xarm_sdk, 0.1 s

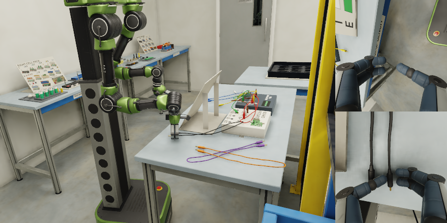R 365 -189 859, -4 -4 -100, 19 -98 3, 16, tips 0 -16 128, 12 17 130, -12 17 131. L 256 220 901, 54 0 -84, -84 0 -54, 20, tips 0 19 130, 12 -18 131, -12 -18 131. Base. Camera 629 -1438 1505, -21 91 -36, 98 20 -7
right.set_servo_cartesian([365.0, -189.1, 859.4, 178.3, 2.6, 10.6])
right.set_gripper_position(109)
right.move_thumb(0.0, -16.4, 127.5)
right.move_index(11.5, 16.6, 130.3)
right.move_middle(-11.5, 17.0, 130.6)
left.set_servo_cartesian([255.9, 219.6, 900.9, -147.4, -0.1, -90.3])
left.set_gripper_position(135)
left.move_thumb(0.0, 19.1, 129.7)
left.move_index(11.5, -17.8, 130.7)
left.move_middle(-11.5, -18.0, 130.6)
base.move(0.0, 0.0, 0.0)

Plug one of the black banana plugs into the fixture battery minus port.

right.set_servo_cartesian([365.3, -189.6, 855.4, 178.1, 3.1, 5.1])
right.set_gripper_position(65)
right.move_thumb(0.0, -14.7, 129.4)
right.move_index(11.5, 11.6, 130.3)
right.move_middle(-11.5, 12.6, 130.6)
left.set_servo_cartesian([256.2, 219.6, 901.0, -147.4, -0.1, -90.3])
left.set_gripper_position(134)
left.move_thumb(0.0, 19.9, 129.9)
left.move_index(11.5, -18.2, 131.2)
left.move_middle(-11.5, -17.9, 130.7)
